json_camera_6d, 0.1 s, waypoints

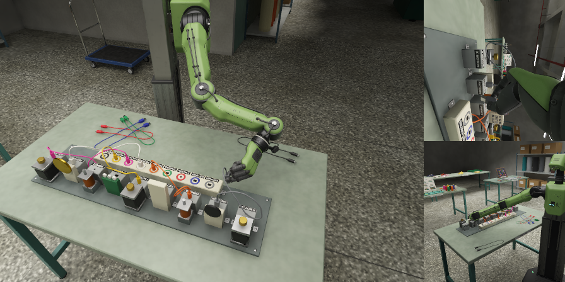R 58 120 887, -80 46 38, -4 58 -81, 2, tips 18 35 125, 17 58 126, 7 45 63, -11 43 55. Base. Camera 796, -1 -75 -66
{"arm": {"position": [0.058, 0.120, 0.887], "rotation": [0.596, 0.667, 0.448, -0.042, 0.583, -0.812], "gripper": 0.002, "thumb": [0.018, 0.035, 0.125], "index": [0.017, 0.058, 0.126], "middle": [0.007, 0.045, 0.063], "ring": [-0.011, 0.043, 0.055]}, "base": [0.000, 0.000, 0.000]}

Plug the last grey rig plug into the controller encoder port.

{"arm": {"position": [0.009, 0.120, 0.912], "rotation": [0.513, 0.751, 0.416, -0.332, 0.620, -0.710], "gripper": 0.000, "thumb": [0.019, 0.055, 0.117], "index": [0.020, 0.037, 0.117], "middle": [0.007, 0.045, 0.063], "ring": [-0.011, 0.044, 0.055]}, "base": [0.000, 0.000, 0.000]}
